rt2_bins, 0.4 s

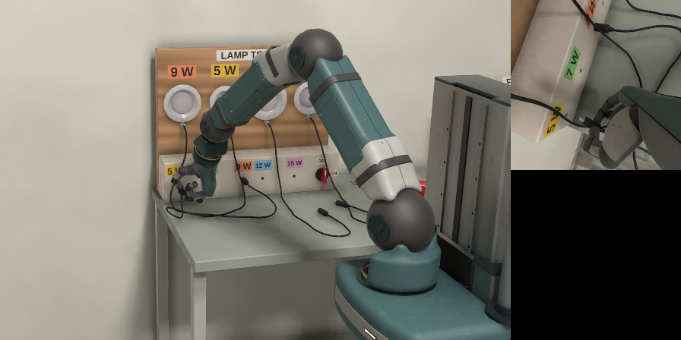R 311 -622 824, 66 -55 -50, -60 0 -80, 1, tips 18 36 105, 19 59 107, 6 45 62. Base. Camera 704 1172 1444, -30 -91 -29, -95 30 2

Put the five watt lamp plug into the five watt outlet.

0 128 127 127 129 128 127 255 128 128 128 128 128 128 128 128 128 128 128 128
